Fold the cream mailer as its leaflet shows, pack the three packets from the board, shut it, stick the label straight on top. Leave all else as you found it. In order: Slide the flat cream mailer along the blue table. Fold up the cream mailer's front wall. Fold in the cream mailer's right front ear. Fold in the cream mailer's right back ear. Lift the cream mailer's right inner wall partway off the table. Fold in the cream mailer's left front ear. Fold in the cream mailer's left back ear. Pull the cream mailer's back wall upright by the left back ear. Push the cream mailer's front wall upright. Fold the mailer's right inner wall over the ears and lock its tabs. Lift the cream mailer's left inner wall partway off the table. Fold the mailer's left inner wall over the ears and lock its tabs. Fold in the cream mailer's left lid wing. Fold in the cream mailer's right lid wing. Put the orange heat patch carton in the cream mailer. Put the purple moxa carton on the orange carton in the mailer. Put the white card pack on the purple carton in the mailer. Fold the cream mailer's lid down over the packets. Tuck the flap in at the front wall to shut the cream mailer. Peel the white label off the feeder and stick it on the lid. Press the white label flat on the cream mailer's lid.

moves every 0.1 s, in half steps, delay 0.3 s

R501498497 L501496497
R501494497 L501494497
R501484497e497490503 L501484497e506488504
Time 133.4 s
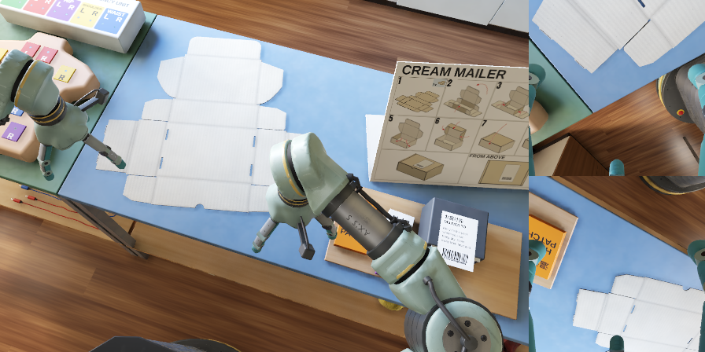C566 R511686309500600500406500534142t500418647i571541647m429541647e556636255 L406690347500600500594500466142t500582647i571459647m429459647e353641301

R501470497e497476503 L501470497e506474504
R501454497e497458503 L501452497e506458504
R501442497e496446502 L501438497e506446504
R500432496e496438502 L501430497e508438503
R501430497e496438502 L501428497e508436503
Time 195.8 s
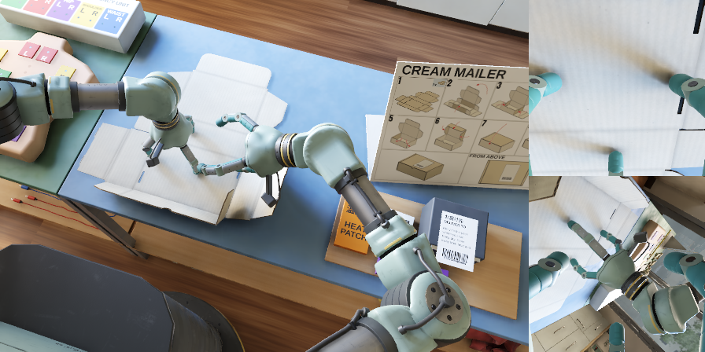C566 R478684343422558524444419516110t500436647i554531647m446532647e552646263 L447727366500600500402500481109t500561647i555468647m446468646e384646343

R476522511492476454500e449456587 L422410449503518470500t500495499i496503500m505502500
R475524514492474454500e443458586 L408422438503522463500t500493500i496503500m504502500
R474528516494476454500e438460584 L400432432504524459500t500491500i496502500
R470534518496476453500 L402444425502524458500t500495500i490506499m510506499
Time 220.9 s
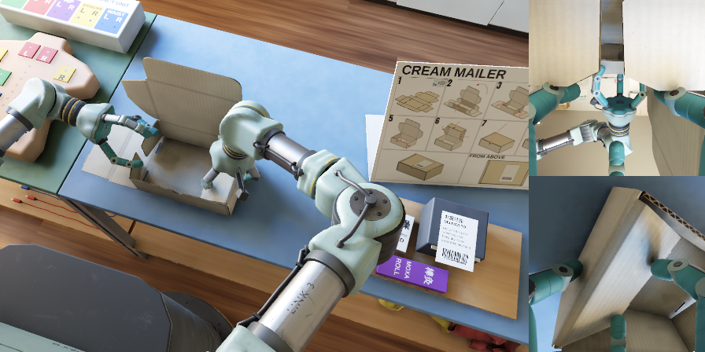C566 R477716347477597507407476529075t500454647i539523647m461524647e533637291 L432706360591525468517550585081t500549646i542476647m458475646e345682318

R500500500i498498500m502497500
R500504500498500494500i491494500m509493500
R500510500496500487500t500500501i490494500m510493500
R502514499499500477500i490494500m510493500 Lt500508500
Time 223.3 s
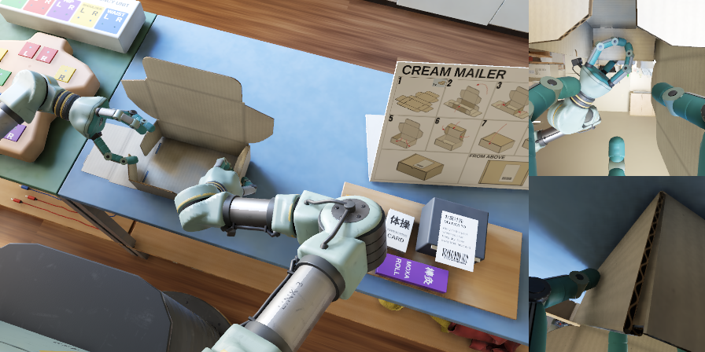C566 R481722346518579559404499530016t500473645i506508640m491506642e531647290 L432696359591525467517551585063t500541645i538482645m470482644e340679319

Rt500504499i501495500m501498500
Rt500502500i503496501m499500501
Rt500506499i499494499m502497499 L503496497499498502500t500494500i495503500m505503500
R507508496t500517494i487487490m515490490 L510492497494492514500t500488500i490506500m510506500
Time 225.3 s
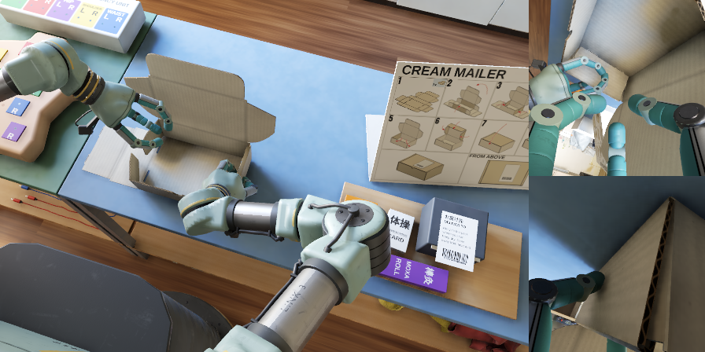C566 R482722345518577561404499529008t500479645i501505640m492504642e532647288 L445690359562577487443556560028t500522647i519489646m481489646e344655336

L581508492494470544500
Rm531483471 L587510490497470545500
L589512490499470544500
L591516489501472544500
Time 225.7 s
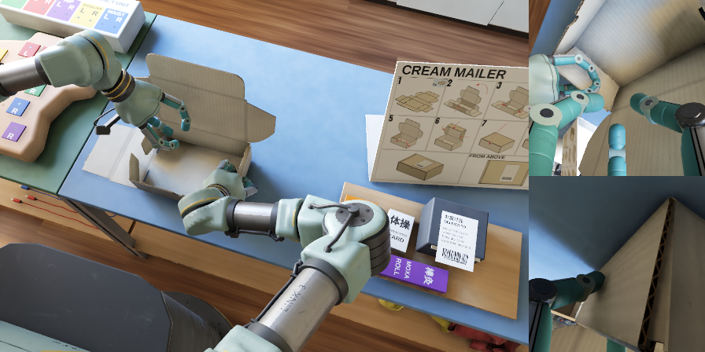C566 R482722345518577561404499529008t500479645i501505640m492504642e532647288 L453691358544589490423543547031t500524647i520488647m480488647e358646343

Rm531483472 L593524489503476543500
L596538485506484542500
L595552484508492539500
L582560481509496531500
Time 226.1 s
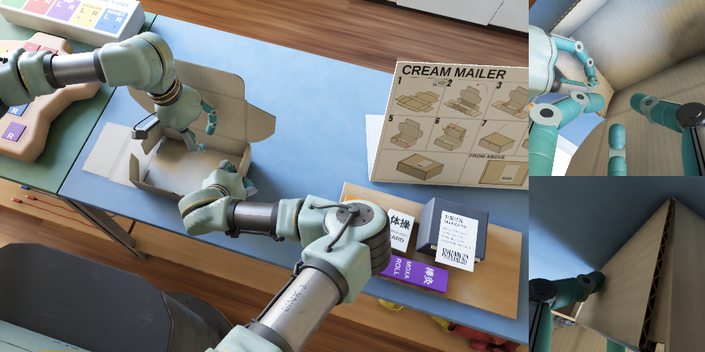C566 R482722345518577561404499529007t500479644i501505640m492504642e532647288 L467694357523597494409524534031t500524647i520488647m480488647e381638345

L564560483507500523500
L536542489
Rt500527484i476482476m532482471 L517522493
Rt500526485
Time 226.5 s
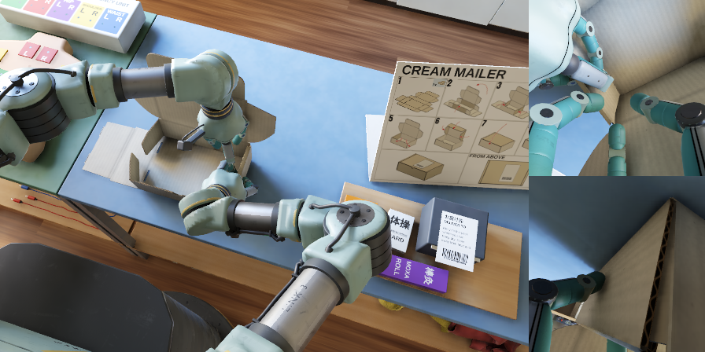C566 R483722345517577561404499529007t500479644i501505640m492504642e532647288 L481702355503600498404504529031t500524647i520488647m480488647e408635338

Ri475484476
hold
hold
Ri475486475
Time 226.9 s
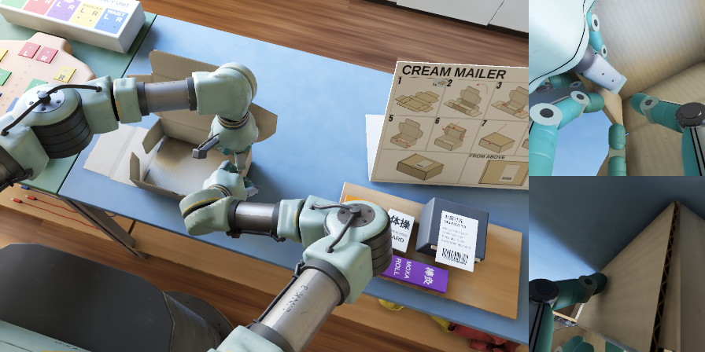C566 R483722345518577561404499529003t500481644i501502640m492502642e533647288 L484706354499600500405499530031t500524647i520488647m480488647e418638332

hold
hold
Ri474486475 L495496497m499499500
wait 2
L496498499
Rt500525486 Lm500501500
hold
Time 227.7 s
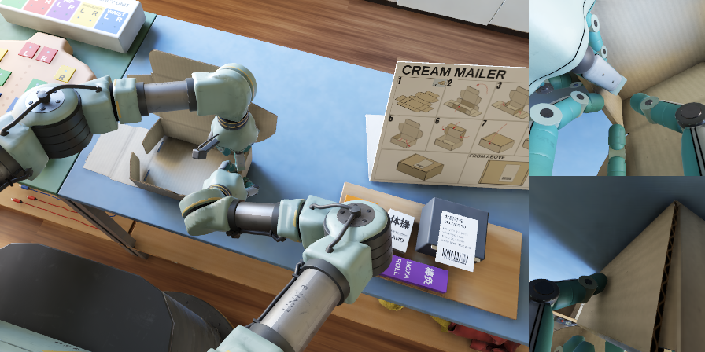C566 R483722345518577561404499529003t500482644i501502640m492502642e532647288 L484706354499600500405500530031t500524647i520488647m479488647e417638332

Ri474487474
L496502499
Ri473487474 L496512499
L496520499
L498526499
L498526499
L498528499i501498500
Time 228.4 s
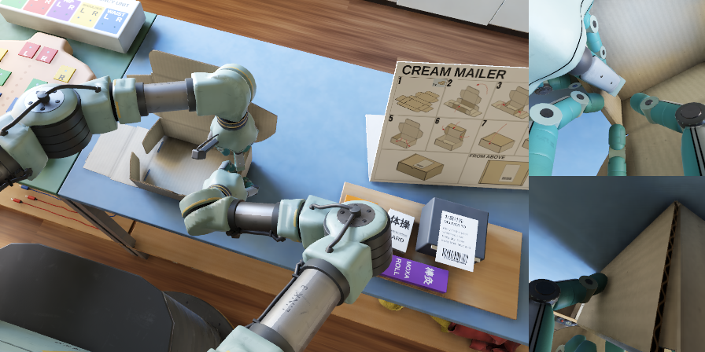C566 R483722345518577561404499529003t500482644i501502640m492502642e532647288 L484707354499600500405500530031t500524647i520488647m479488646e417638333

L497528497m499497501
Ri473488473 Li502495501m498496502
Li504494502m497495502
L499512496i505493504m496494503
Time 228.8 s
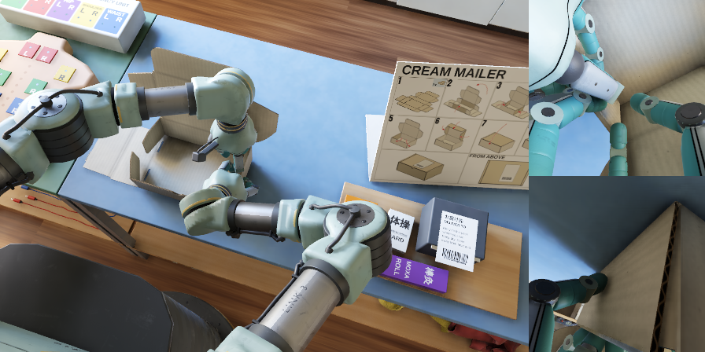C566 R483722345518577561404500529003t500482644i501502640m492502642e533647288 L483710354500600500405500530028t500524647i519492646m481491645e418640332

Li506493504m496493502
Ri472488473 Li507492505
Rt500523487i474487475m531485473 Li508492504m495492502
Rt500512494i486494489m517492489 Li508492505
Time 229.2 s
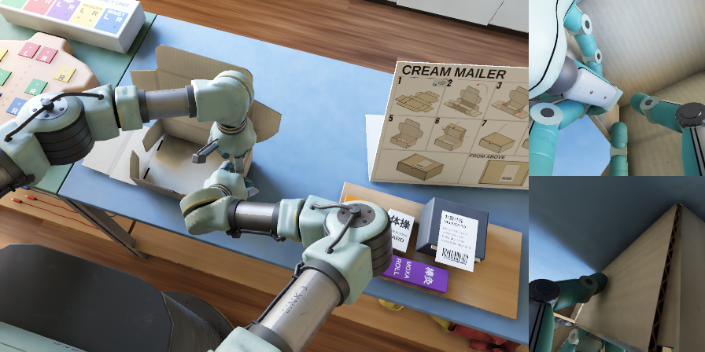C566 R483722345518578560404500529003t500482644i501502640m492502642e533647288 L483712354500600500405500530026t500524647i517491644m481492646e418641331

Rt500499500i499500500m501500500 Li509491505m494492503
Rt500498500i501501500m499501500 Li510491505
Rt500498500i502501500m498501500 Li511491505m493492503
Rt500497500i502501500m497501500 Lm493492502
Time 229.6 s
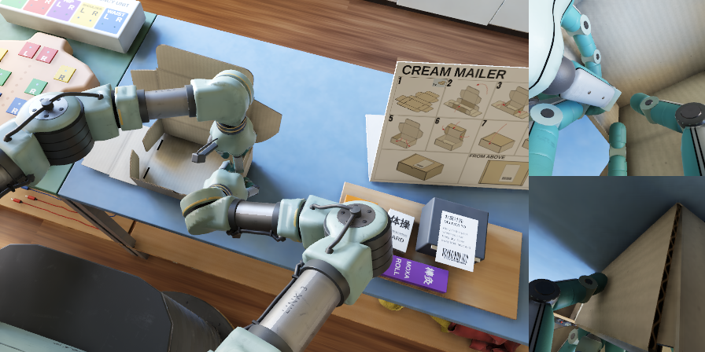C566 R483722345518578560404500529004t500481644i502502640m492502642e533647288 L483711354500600500405500530027t500524647i517490645m481490646e418641331

Rt500491501i514508503m486508502 Li511491504
Rt500484501i524513504m478513503 Lm493493502
Rt500485501i528515504m476514502 Li510491503m493495502
Rt500494501i525513502m488508502 Li508491502
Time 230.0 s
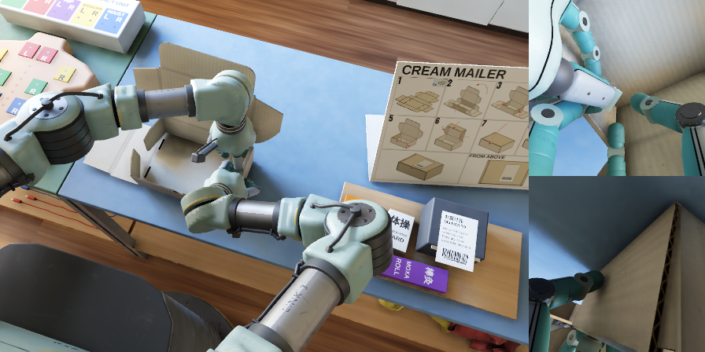C566 R483722345517578560404499529015t500475645i507505642m489505643e533647288 L483712355500600500405500530031t500524647i520489647m481486647e417641332

Rt500503501i519509501m497503501 Li507491501m493497501
Li505492501m493499501
Ri509504501 Li504492501
Ri507503502m500501501 Li503493501m494500501
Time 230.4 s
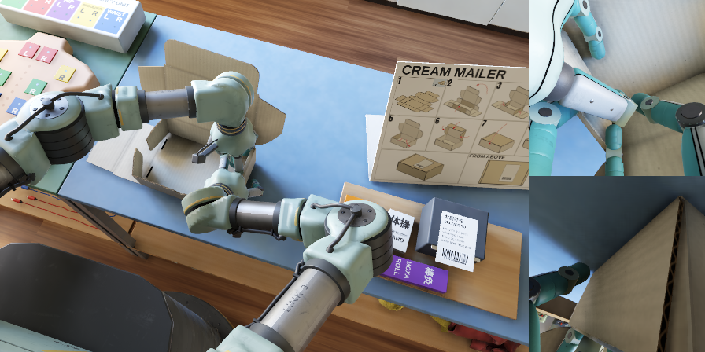C566 R484723345518578560404499529056t500463646i533519645m470516646e533647288 L483712355500600500405500531036t500524647i524487648m480484648e417642332

Ri506502502 Lm495501500
Ri505502502 Li502493501
Ri504501503 Lt500499499i502493500m496502499
Ri503501502m500501500 Li502493500
Ri502500502 Li501493500m497502500
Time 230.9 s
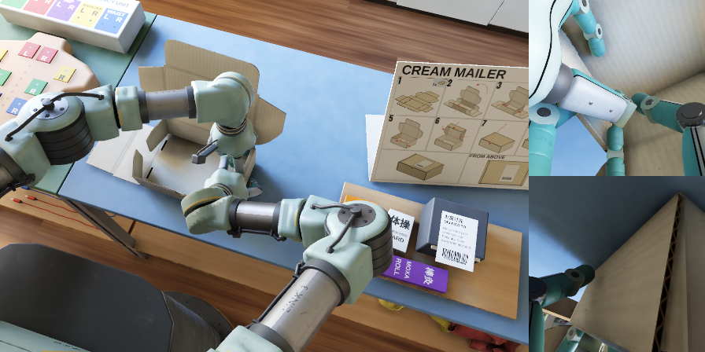C566 R484722345518578560404499529054t500467647i534520646m471516647e533647288 L483713354500600500405500531036t500524647i523487648m477485648e417642331

Ri502500502 Li501493501
Ri501500501m500502500
Ri501499501 Li501493501m498501500
Ri500499501 L501486498t500498500i500493501m499502500
L501464498
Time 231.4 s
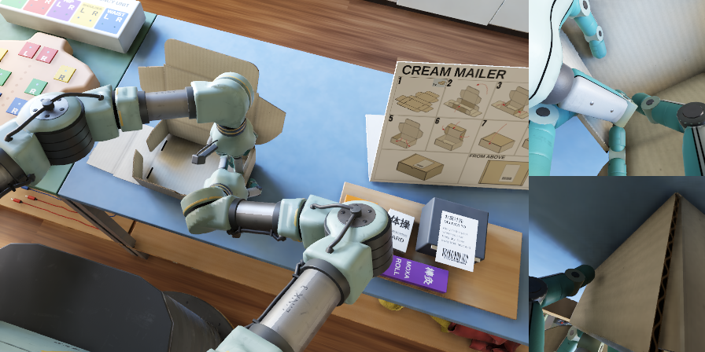C566 R483722345518578560404499529053t500467647i532519647m471516647e533647288 L483713354500600500405500531035t500525646i522488646m477487647e417642331

Ri500499500 L491438499499498498500m500502500
Ri500499500 L473418502498500494500i500496501
Ri500499499 L440418502498504494500i500501500
Ri499500499m500499500 L408430499498512494500t500501500i499505499
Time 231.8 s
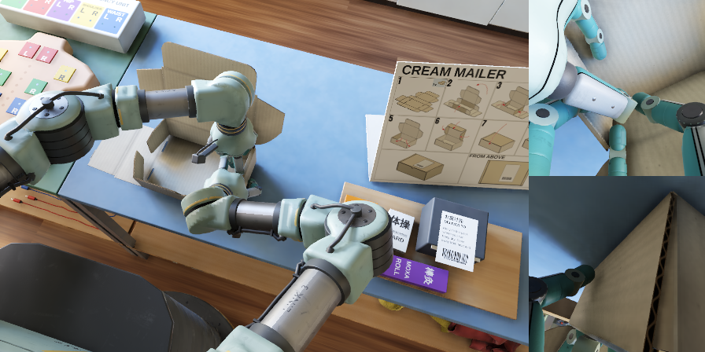C566 R483722345517578560404499529052t500467647i531517648m471517647e533647288 L483711354500600500405500530035t500525647i522484647m478489647e417641332

L383448492500520500500t500501500i499506499m501499500
L367466482501528504500i498505499
L387480480500526506500i500503500m502499500
L426490483500518506500
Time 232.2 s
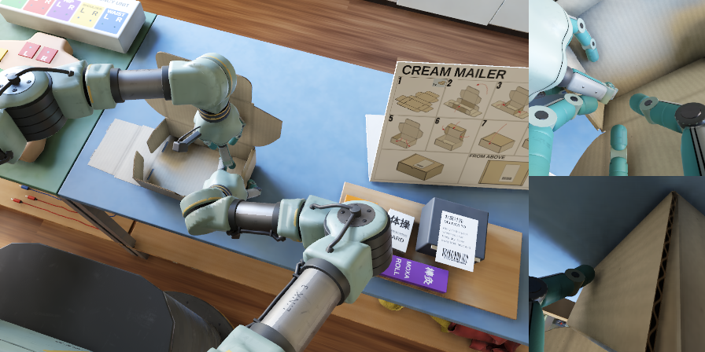C566 R483723345518578560404499529051t500467647i529516647m472518647e532648288 L475699355503600500406503533034t500523646i520483647m477489647e407635339

L464494490499510504500
hold
Ri499500500
hold
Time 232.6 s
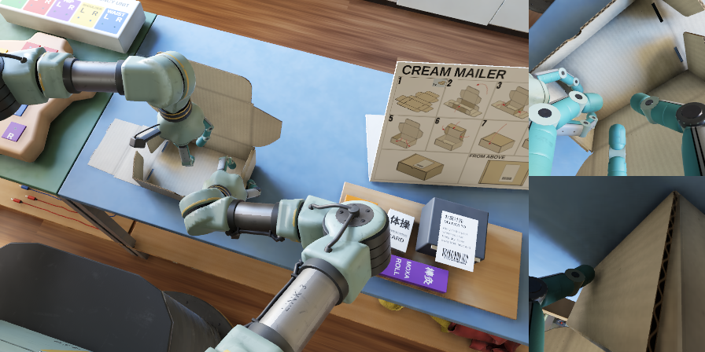C566 R483723345518578560404499529051t500467647i529517647m471517647e532648288 L459696352500600500411500545032t500524647i521487647m479488647e389633345

Rt500501500i499499500m501499500
R499496498t500505500i495497500m504497500 L512498498499498498500
R503496495500504500500t500505500 L534500500499496498500
R506498492500506500500t500505500i495497500m505497500 L552502501499492496500
R509498489500508500500t500505500i495497500m505497500 L565502501499492496500
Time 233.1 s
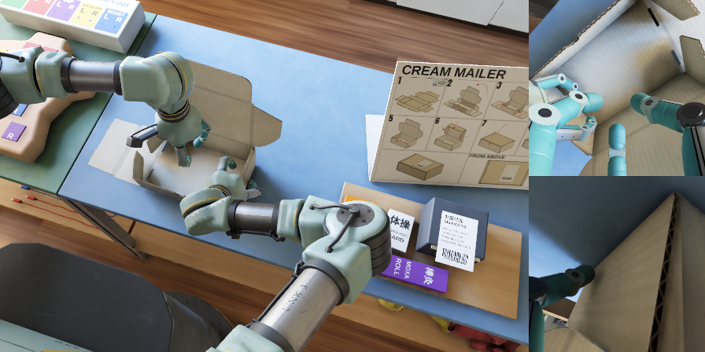C566 R483723345518578560404499529050t500467647i528517647m472517647e532648288 L458696352499600500411500546032t500524647i521488647m479488647e388632345

R509498487500508500500t500505500i495497500m505497500 L568502502498490494500
R509496487500508500500t500505500i495497500m505497500 L568502502498490494500
R505496490t500505500i495497500m505497500 L565504501499490496500
Rt500505500i495497500m505497500 L565508499
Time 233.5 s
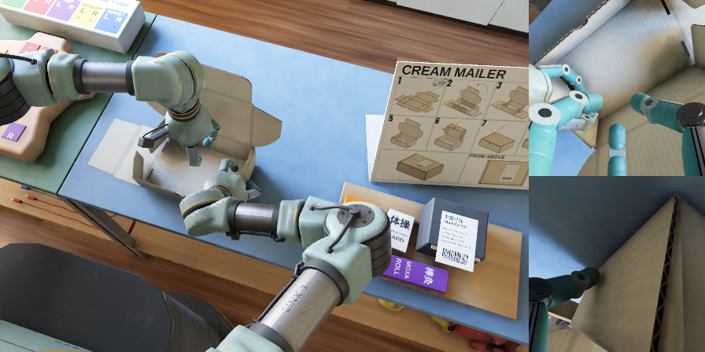C566 R484723344519578560405499532037t500473647i523513647m477513647e533648288 L464697353501600499410501543032t500524647i521488647m479488647e394633344

R501498496t500505500i495497500m505497500 L560514497502494499500
Rt500505500i495497500m505497500 L555518494502494501500
R499498498t500505500i495497500m505497500 L548524492503496503500
Rt500500499i495497500m505497500 L541526490504496505500
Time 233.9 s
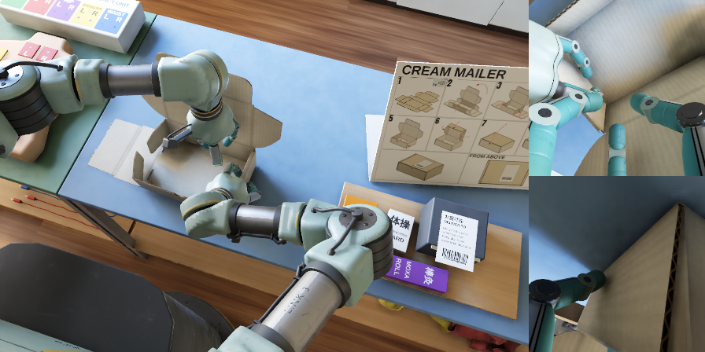C566 R485723343521578559406499535024t500479647i517510647m482510647e533649287 L475698353503600498408503538032t500524647i521488647m479488647e404634340

Rt500499499i495496499m501499499 L531530491
Ri494496499m500500499 L520530492
Ri494496499 L511524495
Ri494496499 L505514496
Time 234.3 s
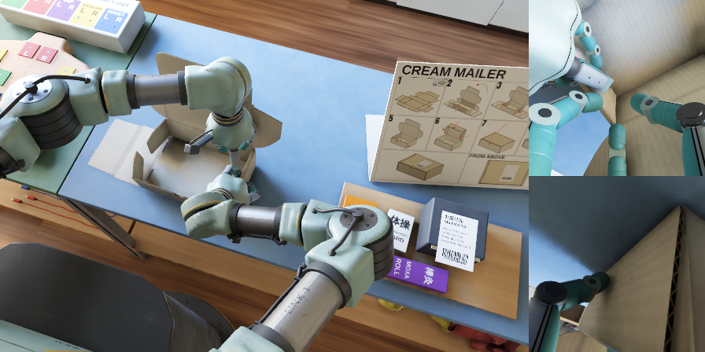C566 R486723343521578559406499535015t500483647i512508648m487507647e533649287 L484702352501600499407501536032t500524647i521488647m479488647e415636334

Ri497497498m502499500 L501504498500500500500m499499500
Rt500515493i482488486m518490489
Rt500527485i469481471m531482475 L498498499
Rt500529483i469480469m530482473
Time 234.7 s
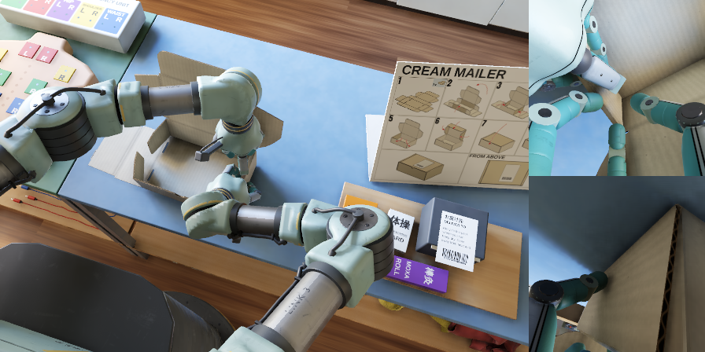C566 R486723343521578559406499535013t500481647i508506648m487507646e533649287 L487706352500600500406500535032t500524647i521488647m480488647e419638331

Rt500525485i472483474m526485477
Rt500521487i476485478m522487481
Lm498500500
L497500497
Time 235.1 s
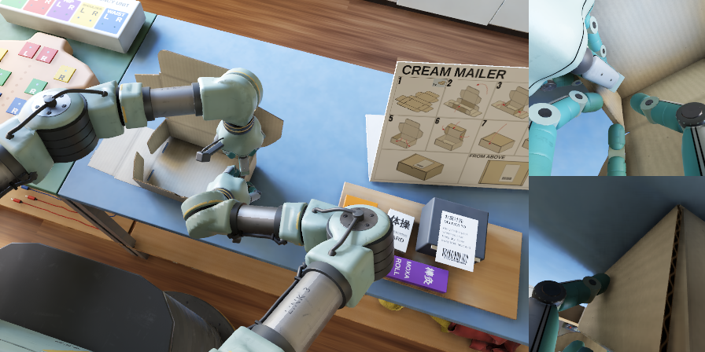C566 R486723343521578559406499535003t500484645i504504645m494504643e533649287 L487706352500600500407500536032t500524647i521488647m480488646e420638331

L500508494
L500516494
Rm522487482 L500524494
Ri476485479 L499522496
hold
Rt500523486i474483475m524486479 Lm500499501
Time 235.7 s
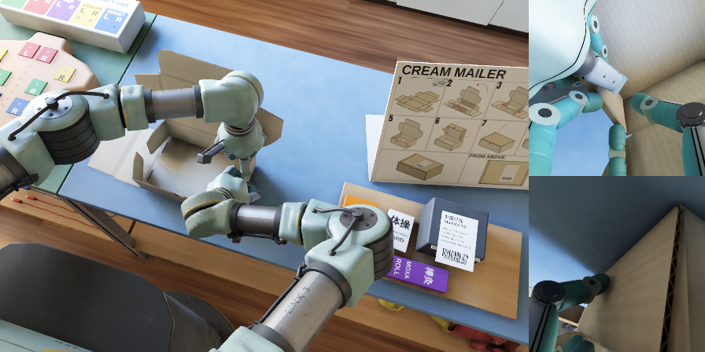C566 R486723343521578559406499535003t500484645i504504645m494504643e533649287 L487708351500600500407500536032t500524647i521488646m479488646e420640330

Rt500525484i471482471m527484475 Lm500498502
Rt500528481i468480466m530482471 L494516500
Rt500529480i467479464m531482469 L493516498i499497502m500497502
Rt500528481i468480466m530482471
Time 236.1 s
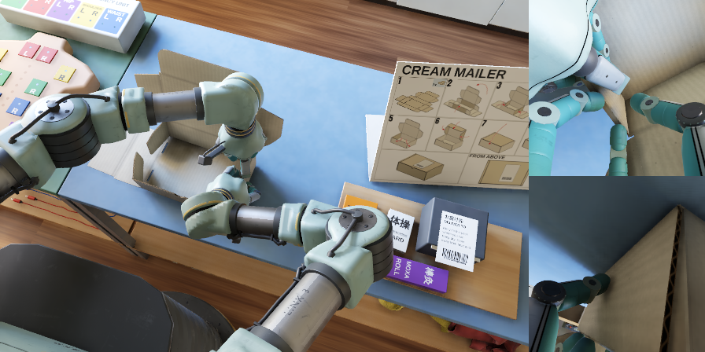C566 R486723343521578559406499535003t500485645i504504645m494504643e533649287 L488709351501600500407501536031t500524647i522490646m479490646e421640330

Rt500514492i482489486m516490488 L491522499i498496502m499496502
Rt500499500i500500501m500500501 L491528499
Rt500498500i501501500m499501500 L491532499i498495502m499495502
Rt500498500i502501500m498501500
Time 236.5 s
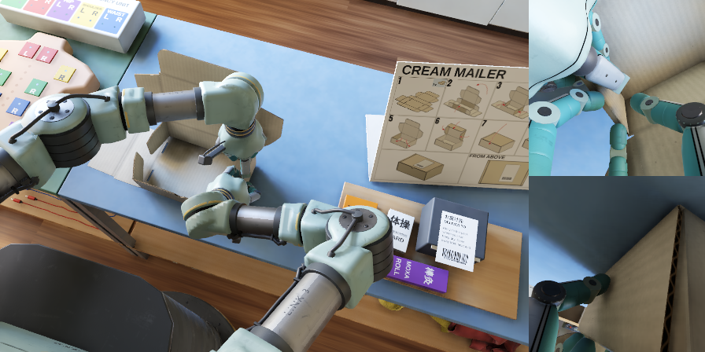C566 R486723343521578559406499535003t500485645i504504645m494504643e533649287 L488708351501600500407501536031t500524647i522490646m479490646e421640330

Rt500498500i502501499m497501499 Li498495502
Rt500491500i513507499m490505500 Li498495502m499494502
Rt500485501i522511500m485508502 Li498494503m499494503
Rt500489501i524512500m486508503
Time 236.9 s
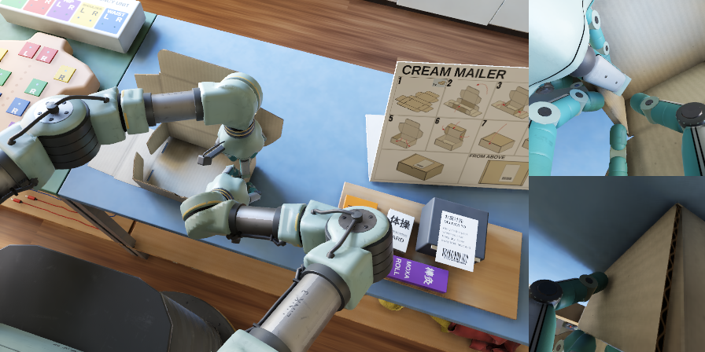C566 R485723342521578559406499535009t500481646i506505646m492506644e533649287 L488709351501600500407501536031t500524647i521490646m479490646e421640330

Rt500496501i521510500m490505502 Li497494503m499493503
Rt500501500i514507499m495503501 Li497493503
Rt500502500
Ri504501500m498501500 Lm499493503
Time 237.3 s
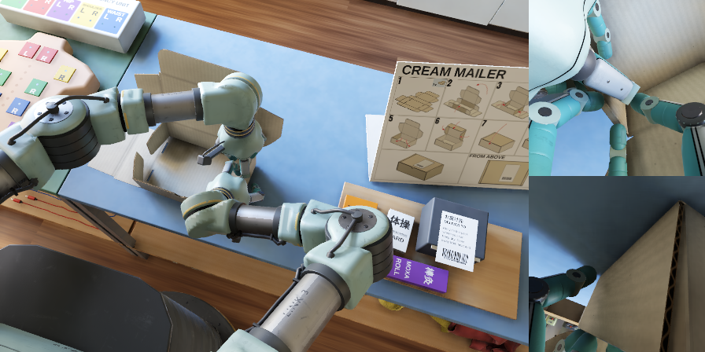C566 R486723343522578559406499535042t500468647i526516645m478513646e533648287 L488709351501600500407501536031t500524647i522489646m479489646e421640330

Ri502499501 Lm497495503
Ri500498502m498501500 Li504495503m495495503
Ri499498502 Li506495504m493495504
Ri498497502 Li507494504
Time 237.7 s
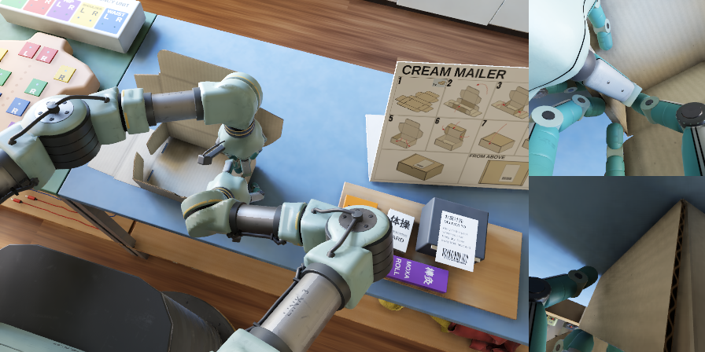C566 R486723343522578559406499535049t500470647i533520645m475515646e533648287 L488709351501600500407501536027t500524646i515487645m483487646e421640330

Ri497497502 Li509494504m491496504
Ri497497501m498500500 Li510494504m490496504
Ri496498501 Li511494504m489496504
Ri497498500 L491518497i513495505m488497505
R497500497501500498500i497499500 L491494497i514495505m487497505
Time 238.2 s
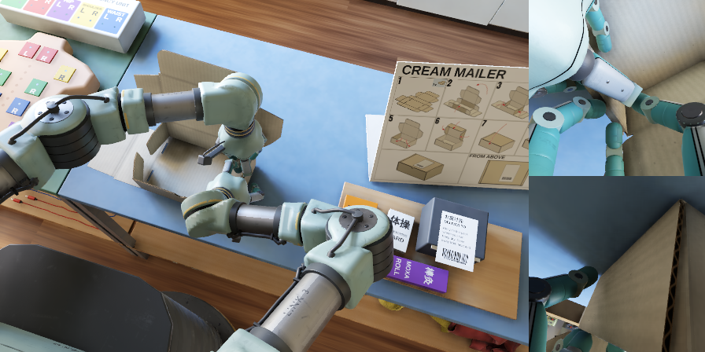C566 R486723343521578559406499535047t500470647i531517647m474515646e533648287 L488709351501600500407501536027t500524646i514487645m484487646e421640330

Ri498499499m499501501 L483470499i515495505m486497505
L467446502498500499500i515495505
L443430505497504497500i511499502m490499502
Rm501500500 L411428504498512494500i497504498m496501500e396462565
Ri500501500 L387442499499520498500i493506497m500502499
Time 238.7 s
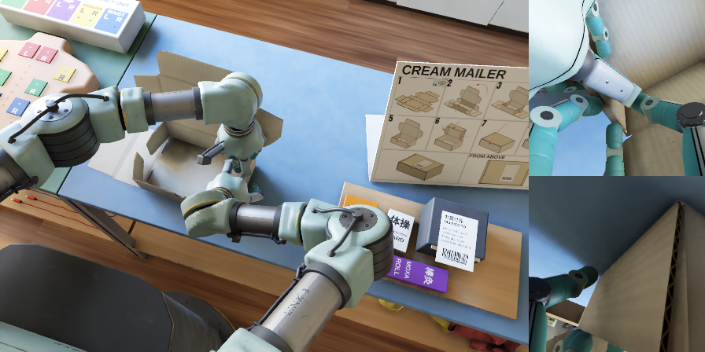C566 R486723343521578558406499535044t500470647i526514647m473515646e533648287 L487708351501600500407501536035t500524646i521484648m479485648e420640330

L368464492501528504500i491506496m504502498
Rm501497499 L374480490500528508500i496511497m508503497
Ri501501500 L415490488500520506500i498503499m508502498
Rm501499500
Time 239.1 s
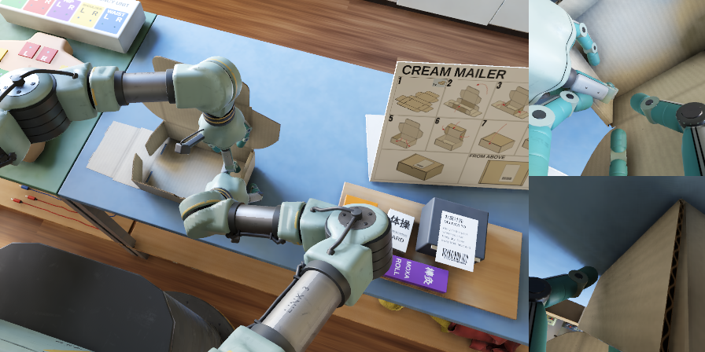C566 R485723342522578559406500535044t500470647i525514647m473517647e533649288 L477699352503600499408503540043t500524646i523478648m470485650e406635339

Ri501500500 Lm503501499
hold
hold
hold
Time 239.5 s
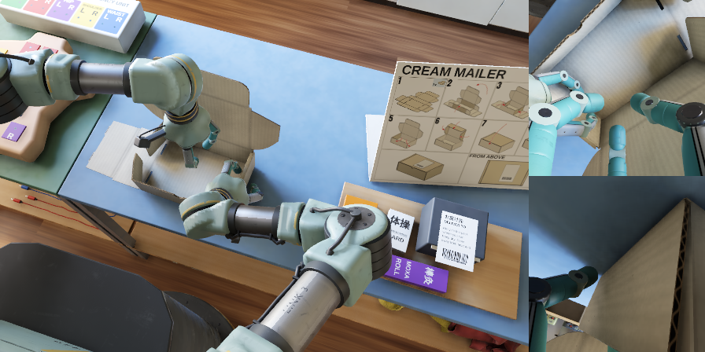C566 R485723343522578559406500535043t500470647i526515647m474515646e533649287 L462696351500600500414500551032t500524646i520488646m478488647e392633344

Rt500508500i493496500m507496500 L465492502497492489500t500508500i507496500m493496500
R499496496t500512500i489494500m511494500 L433490508491484476500t500516500i514492500m486492500
R496496495t500512500i489494500m511494500 L403486513486476467500t500520500i517490500m483490500
Rt500503499i496498498m504498498 L393486514484474461500t500514500
